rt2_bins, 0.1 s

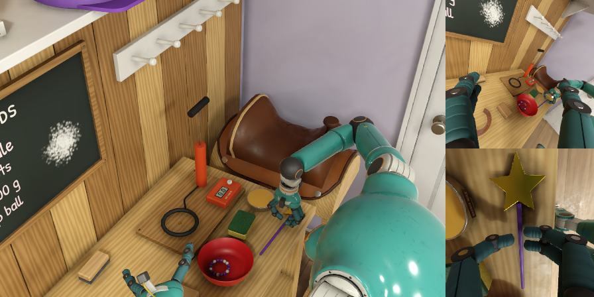R 348 -244 18, 1 0 -100, -100 7 -1, 13, tips 0 -17 129, 12 13 130, -12 13 130. L 412 340 387, 62 -75 -21, -66 -65 38, 126, tips 0 75 145, 12 -74 147, -12 -74 147. Camera -69 897 1290, 39 -68 -63, -87 -50 0

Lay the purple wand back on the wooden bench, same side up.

0 136 128 140 127 122 128 163 128 124 130 128 132 129 128 132 129 128 128 128 128 128 128 0 128 128 128 128 128 128 128 128 128
